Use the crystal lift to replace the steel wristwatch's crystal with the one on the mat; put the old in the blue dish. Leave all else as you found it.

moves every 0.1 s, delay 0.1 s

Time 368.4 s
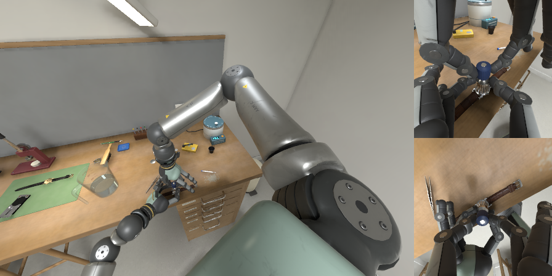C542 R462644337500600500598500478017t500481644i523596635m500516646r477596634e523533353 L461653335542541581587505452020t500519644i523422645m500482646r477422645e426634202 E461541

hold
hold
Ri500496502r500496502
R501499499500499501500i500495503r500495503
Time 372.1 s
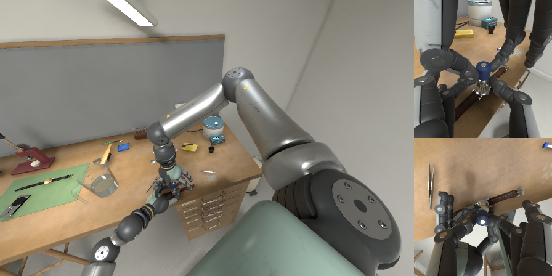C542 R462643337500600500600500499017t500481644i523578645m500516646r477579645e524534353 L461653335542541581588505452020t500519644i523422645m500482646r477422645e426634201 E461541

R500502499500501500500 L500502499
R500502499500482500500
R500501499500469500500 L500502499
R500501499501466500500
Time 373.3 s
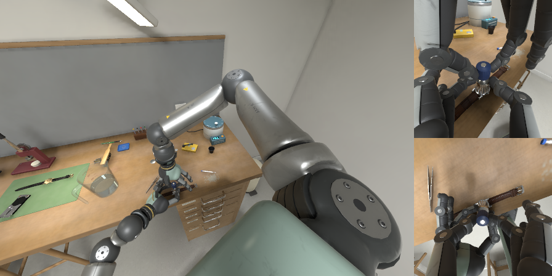C542 R462644337500600500600500499017t500481644i523578645m500516646r477579645e524536354 L461653335542541581588505452020t500519644i523422645m500482646r477422645e426634202 E461541

hold
R500498499 L500499499
R500497499 L501498499
R500496499500500500500 L501496499
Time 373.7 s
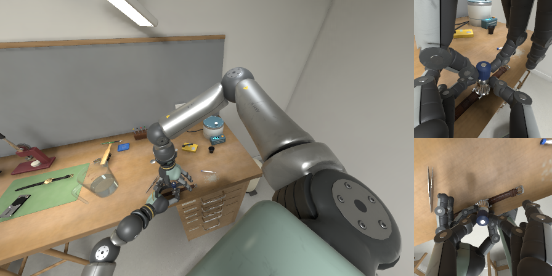C542 R462643337500600500600500499017t500481644i523578645m500516646r477579645e524534353 L461653335542541581587505452020t500519644i523422645m500482646r477422645e426634202 E461541

R500495499 L501495499
R500496499
hold
hold
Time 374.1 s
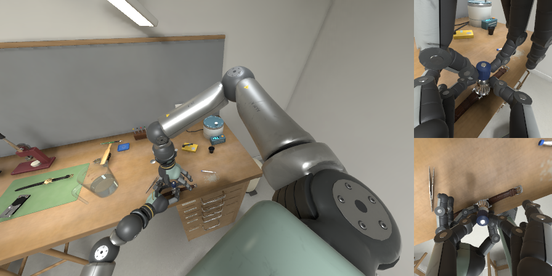C542 R462642337500600500600500499017t500481644i523578645m500516646r477579645e524534353 L461652335542541581588505452020t500519644i523422645m500482646r477422645e426634202 E461541

hold
R500500499 L500501499
R500502499 L500503499
R500502499 L501503499
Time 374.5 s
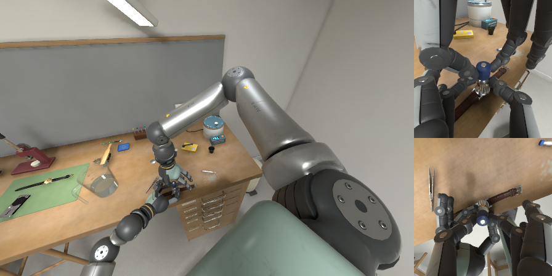C542 R462643337500600500600500499017t500481644i523578645m500516646r477579645e524534353 L461652335542541581587505452020t500519644i523422645m500482646r477422645e426634202 E461541

R501501498500498500500 L501502499
R500500498500485500500
R500499499500472500500
R500499499500463500500
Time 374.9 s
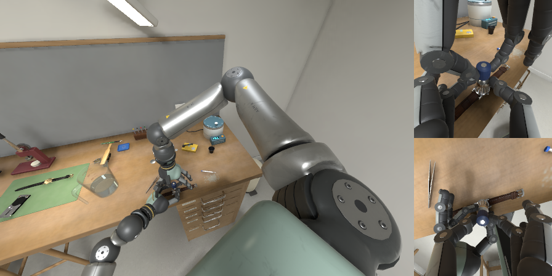C542 R462644337500600500600500509017t500481644i523578645m500516646r477579645e523534353 L461653335542541581588505452020t500519644i523422645m500482646r477422645e427634202 E461541

R500499499501459500500
R500499498501457500500
R500499498500457500500e494490496
R500499499500462500500
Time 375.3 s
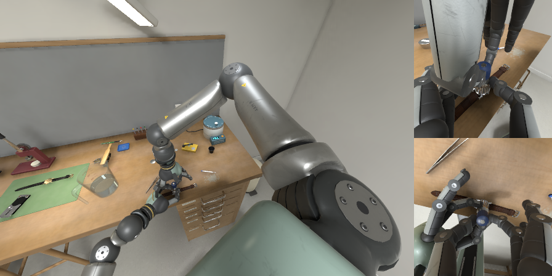C542 R462644337501600501571499570017t500482644i523578645m500516646r477579645e522531352 L461653335542541581588505452020t500519644i523422645m500482646r477422645e427634202 E461541

R500499499500470500500
R500498498500483500500 L501499499
R500497498t500514495m500479491r500499500 L501498499
R500495499500499501500t500505498m500492497 L501496499
